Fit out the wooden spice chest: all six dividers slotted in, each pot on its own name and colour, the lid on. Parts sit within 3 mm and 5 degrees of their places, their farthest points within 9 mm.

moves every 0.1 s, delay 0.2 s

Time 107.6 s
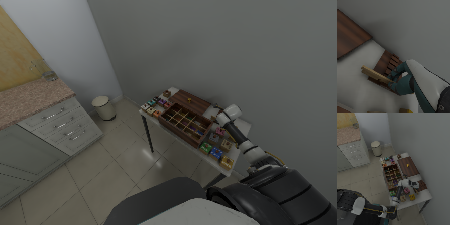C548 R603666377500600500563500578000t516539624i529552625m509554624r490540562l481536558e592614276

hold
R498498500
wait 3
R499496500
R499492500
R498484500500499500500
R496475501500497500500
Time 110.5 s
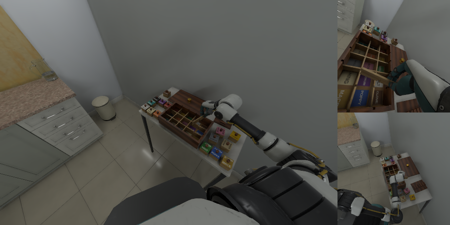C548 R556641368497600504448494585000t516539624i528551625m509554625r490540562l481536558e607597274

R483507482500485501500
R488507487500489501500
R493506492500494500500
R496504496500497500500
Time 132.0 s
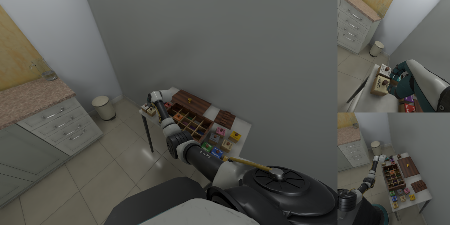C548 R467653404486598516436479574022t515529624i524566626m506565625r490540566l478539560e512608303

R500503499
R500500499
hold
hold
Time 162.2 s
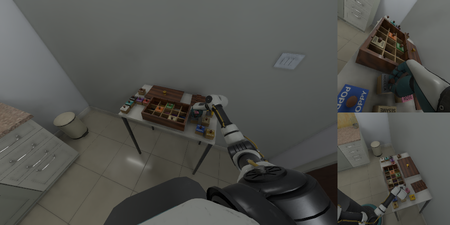C548 R550660386496600503418495557009t515534624i524559626m506557625r490540560l479540555e576614293

R498453499r500501497l500501498
R492444499
R484441499500501500500
R469450499500502500500r499501499l500501499
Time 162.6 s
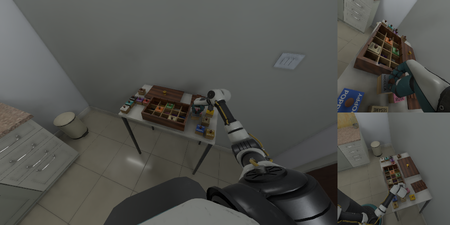C548 R549645386496600503418495557009t515534624i524559626m507557625r491541557l479540552e580611295

R454469499500504501500
R441486499500504501500
R436494500500505501500t502511497r500502499
R435497500501505501500
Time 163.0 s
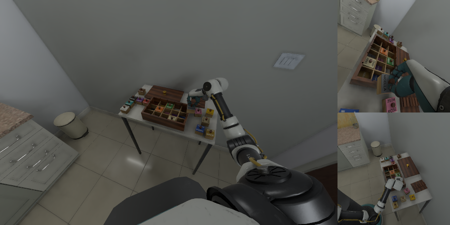C548 R534632386495600504421494561009t515534624i524559626m507557625r490542556l478541551e570614299

R437499500501505500500
R438502499501505500500
R438507499501505501500
R447517499501504501500
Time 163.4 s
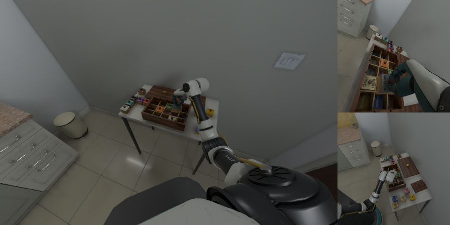C548 R510632387495600505425493566009t516534624i525559626m506556625r490543556l478541551e544619300

R461529499
R477533499501501500500
R491527499501501500500
R498516499
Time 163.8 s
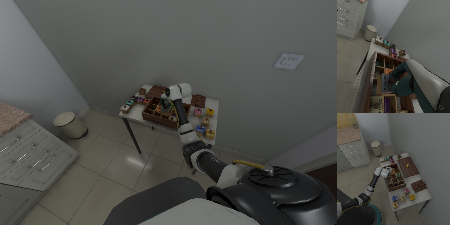C548 R494642387494600505428492569009t516534624i525559626m506556625r490543556l478541551e529621296

R500508498
R499503498
hold
hold
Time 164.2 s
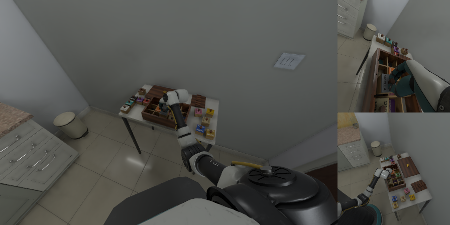C548 R493647387494600506428491569009t516534624i525559626m506556625r490543556l478541551e528622294

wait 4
R500499498
R500501497498501499500
R500502496497502499500
R499501496t501511496m499496498
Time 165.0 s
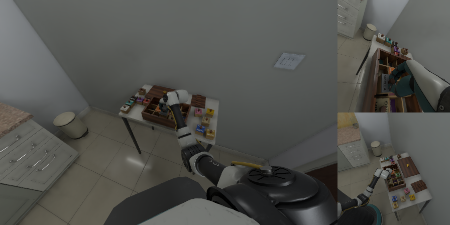C548 R493648387494600505429492569009t516534624i525559626m506556625r490543556l478541551e528622294

R499501497499502500500
R499502497
R499503498
R499504498
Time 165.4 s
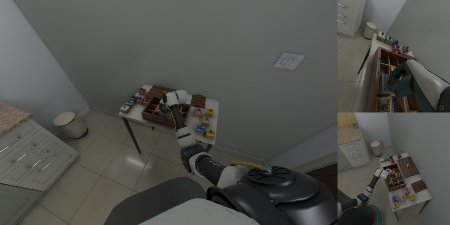C548 R493649386495600503430494571008t515534624i525559626m506556625r490543556l478541551e528623293

R500505499
R500505499
R500505499i498492497m500497499
R499504498
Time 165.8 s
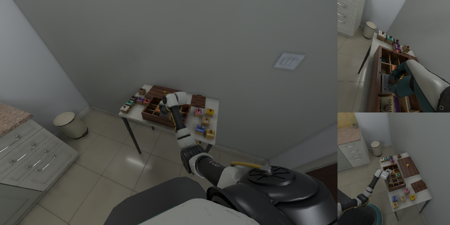C548 R493652386495600503430494572008t515534624i525559626m506556625r490543556l478541551e528623293

R499504498
R499504499
R499505499
R499504499
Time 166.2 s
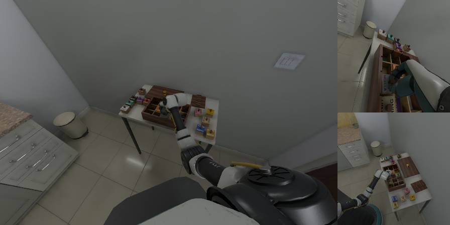C548 R493654386495600503430494572008t515534624i524559625m506556625r490543556l478541551e528623292

R500504499
R500504499
R500505498
R499504498
